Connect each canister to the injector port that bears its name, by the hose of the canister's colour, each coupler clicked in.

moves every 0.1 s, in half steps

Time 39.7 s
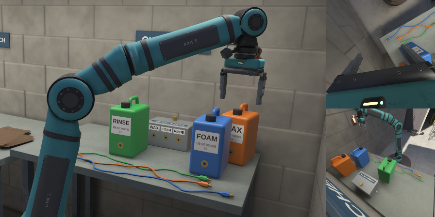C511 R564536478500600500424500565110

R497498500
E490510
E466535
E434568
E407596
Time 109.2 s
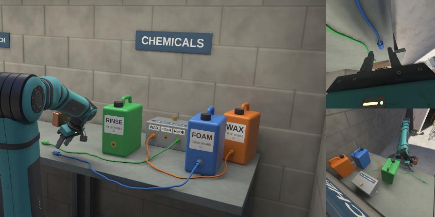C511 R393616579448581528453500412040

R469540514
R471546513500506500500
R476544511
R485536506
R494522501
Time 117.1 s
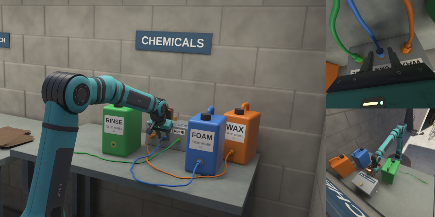C511 R511614624523582553409500541040

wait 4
R500496500502500499500
R500496500504502498500
hold
hold
hold
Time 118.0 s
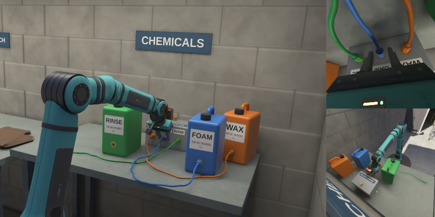C511 R511614624524581554409500542040

R494490481502490499500
R484480461504478498500
R470466432505462498500
R458456409506452498500
R447456391506444498500
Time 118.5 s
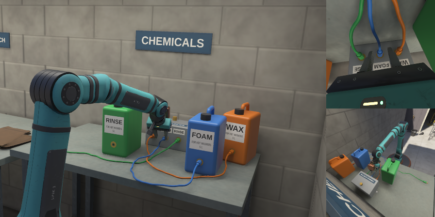C511 R506609613512579560402500520040

R440456381504442499500
R434460375502442502500
R429466372498444502500
R426476373496446500500
R423482373492450499500
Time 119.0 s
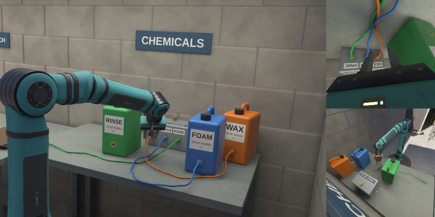C511 R491602586487579560402501478040

R417490377490454498500
R409496383488458499500
R392502402488460498500
R377504426492462499500
R363504457496464500500
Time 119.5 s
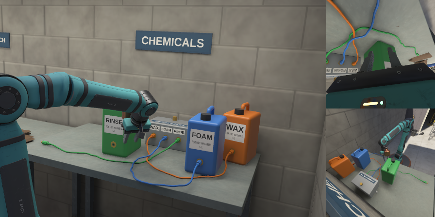C511 R469601565472582549414501450040

R358504484499468502500
R354502511502470504500
R356504529504474505500
R359502544507476508500
R360502554506480508500
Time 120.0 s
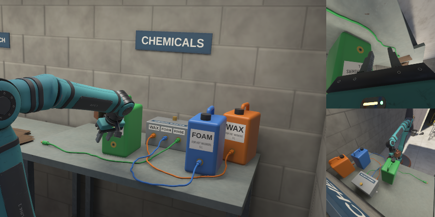C511 R439602569460580545426500433040

R364502561508482509500
R366502567509484511500
R370502572509484511500
R371502574510486510500
R371504575509484510500
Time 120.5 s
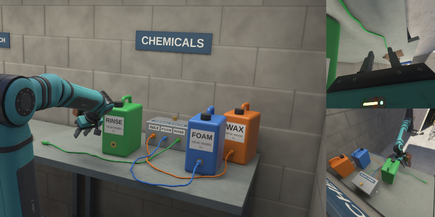C511 R410603584450575544435500424040

R372508575509484511500
R373510579509482514500
R373514578508482514500
R376520578507480512500
R382526576506480513500
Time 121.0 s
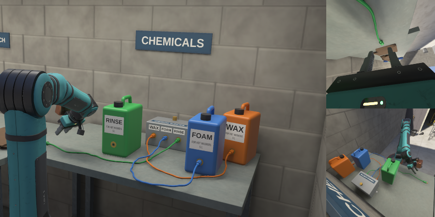C511 R383606601438567540446500416040

R398534571505480511500
R416538562505480508500
R441536546504482507500
R461532533503486505500
R480520519502492504500
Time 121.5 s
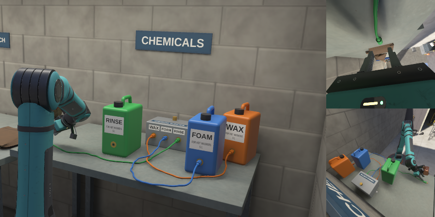C511 R368614613430563533457500410040

R492508506501496502500
hold
hold
hold
R488510503
R477522508
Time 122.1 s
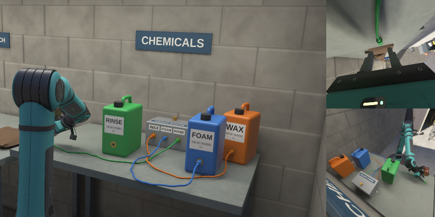C511 R368616613429562533458500409040

R467538511
R467544511
R475542507
R485534505
R494520501
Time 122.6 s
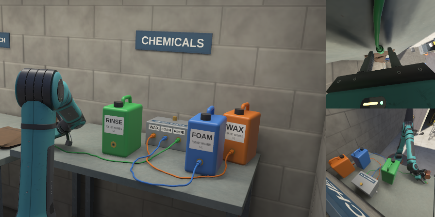C511 R362625616429563533458500409040

R497508499
hold
R499498498500500500460
hold
hold
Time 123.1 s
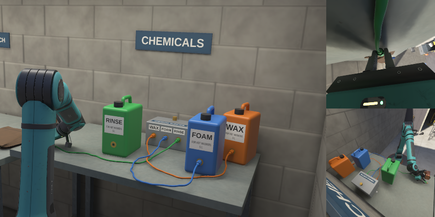C511 R361626616429562533458500409020

hold
hold
hold
R502476495500506500500
R506454493500514500500
R521424484498526496500
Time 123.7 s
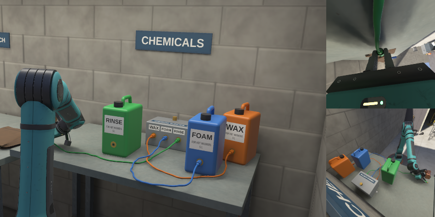C511 R362622616431563536454499411019

R539408474496538493500
R568410458492550486500
R593422444488556484500
R610446434484556482500
R619466429481556482500
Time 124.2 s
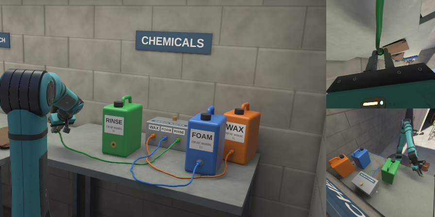C511 R379606606454572552425499434019

R623482426483554483500
R624488423484554487500
R626494419488552492500
R624496416496552495500
R621502416503550499500
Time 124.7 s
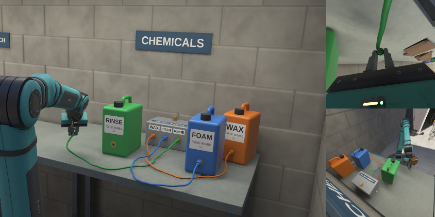C511 R405604589480579558405499468019

R619506412508550501500
R617510414515550500500
R617514415520550500500
R619520426525552497500
R620526441526554498500
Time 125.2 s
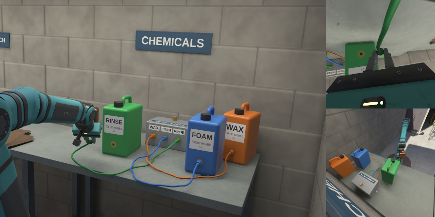C511 R431607572504570572400499506019

R610532474522550496500
R591534507516544496500
R564530531508532497500
R540524538503522497500
R518514526
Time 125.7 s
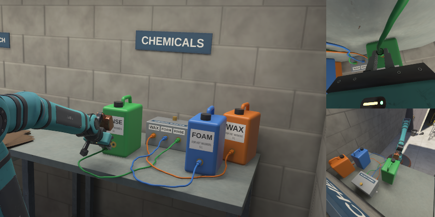C511 R447613574525563574405499532019

hold
hold
R499498498
hold
R501498502
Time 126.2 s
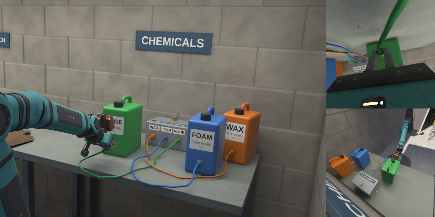C511 R448614575526562574406500533019

R499498511500502500500
R501498521500504500500
R503498527
R504498524
R505496519
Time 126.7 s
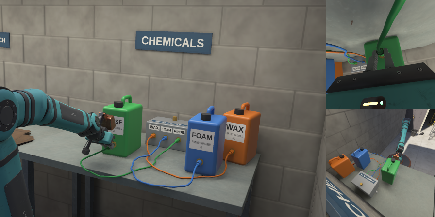C511 R448614580527563573406500535019

R508498521
R518498549
R527498575
R523496558
R510496522
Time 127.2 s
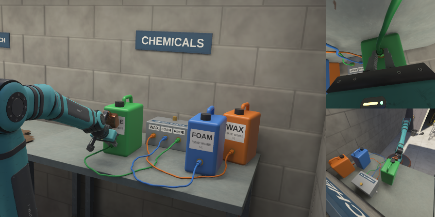C511 R451614588526565572406500535020

R502496499
hold
hold
hold
R501494496502502499521
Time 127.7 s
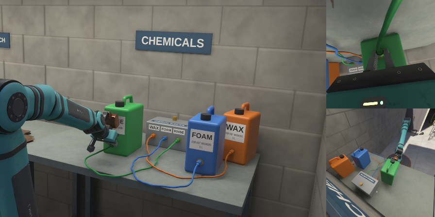C511 R451614588526563573406500534021

hold
R499496498
hold
hold
R499498498
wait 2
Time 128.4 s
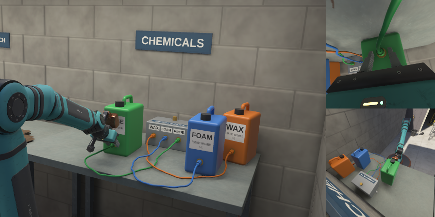C511 R451614588527563573406500535040

R494484485
R489466470
R481444449498500501500
R476426436494500502530
R472412425489498504500
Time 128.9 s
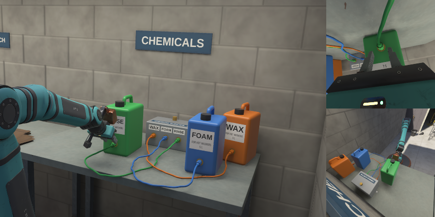C511 R449606581527564572406500535040

R470402419485498506500
R469400418483500506500
R471402421481500507500
R474410429481500507500
R478422440481500505500
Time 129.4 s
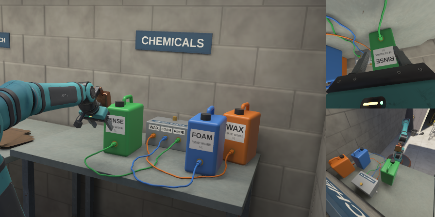C511 R443585564523573564406499535070

R481438454484500504500
R486454467487500505500
R491474482
R497488491
hold
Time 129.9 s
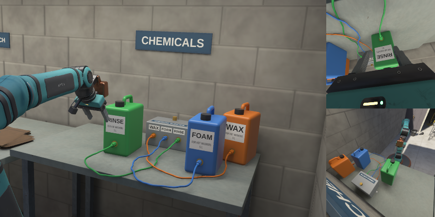C511 R440576557521579558406500535070

hold
hold
hold
hold
R498498501
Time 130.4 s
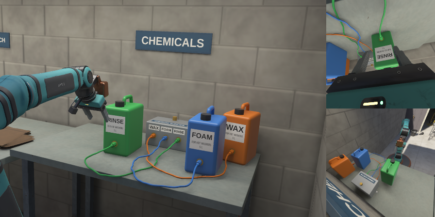C511 R440576557521579558406500535070

hold
hold
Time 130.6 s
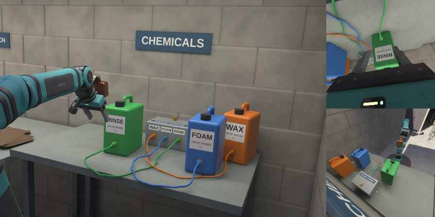C511 R440576557521579558406500535070

hold
hold
hold
hold
hold
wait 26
done
